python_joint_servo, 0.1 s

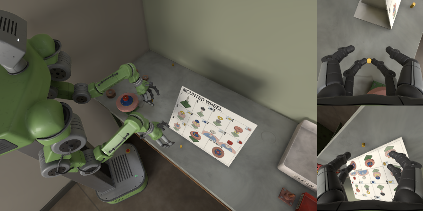R joints -6 -44 57 108 134 109 67, 444 -205 126, 55 -14 -82, 18 98 -5, 90, tips 19 -53 146, 18 53 146, -18 53 147, -18 -53 147. L joints -8 -47 87 72 51 -105 90, 468 68 122, 36 -36 -86, -70 -71 0, 73, tips 18 44 146, 18 -45 147, -18 -15 150, -18 11 148. Torso joints 739. Base. Camera 304 -589 1017, 16 55 -82, 91 -40 -8
right.servo_j([-0.098, -0.763, 1.000, 1.891, 2.340, 1.900, 1.170])
right.gripper.move(0.090)
right.move_thumb(0.019, -0.053, 0.146)
right.move_index(0.018, 0.053, 0.146)
right.move_middle(-0.018, 0.053, 0.147)
right.move_ring(-0.018, -0.053, 0.147)
left.servo_j([-0.145, -0.823, 1.521, 1.255, 0.883, -1.839, 1.569])
left.gripper.move(0.073)
left.move_thumb(0.018, 0.044, 0.146)
left.move_index(0.018, -0.045, 0.147)
left.move_middle(-0.018, -0.015, 0.150)
left.move_ring(-0.018, 0.011, 0.148)
torso.move(0.739)
base.move(0.000, 0.000, 0.000)

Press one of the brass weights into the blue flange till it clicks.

right.servo_j([-0.078, -0.736, 0.998, 1.861, 2.355, 1.897, 1.157])
right.move_index(0.018, 0.054, 0.146)
right.move_middle(-0.018, 0.054, 0.146)
left.servo_j([-0.154, -0.784, 1.515, 1.216, 0.876, -1.837, 1.576])
left.gripper.move(0.072)
left.move_middle(-0.018, 0.001, 0.144)
left.move_ring(-0.018, -0.006, 0.141)
base.move(-0.007, 0.003, 0.000)
